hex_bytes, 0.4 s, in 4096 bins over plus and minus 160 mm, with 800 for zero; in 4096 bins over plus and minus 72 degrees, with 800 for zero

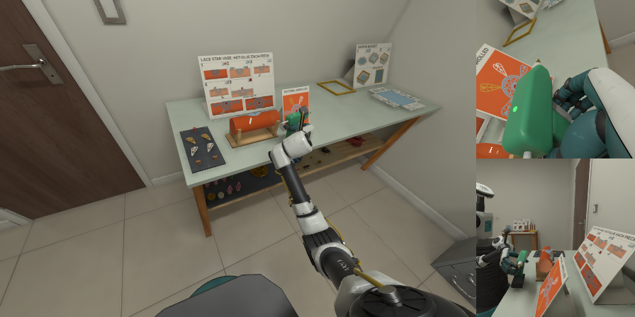R 269 401 576, -22 41 89, 97 5 22, 51, tips 15 9 124, 21 74 126, 4 75 125, -13 75 122, -27 71 109. Base. Camera 506, 4 74 68, 100 -6 0

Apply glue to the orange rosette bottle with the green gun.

7A28268267EE8057F978E7FE7DE7FA80281D7F97FF81F7FA80080E800800800800800800800
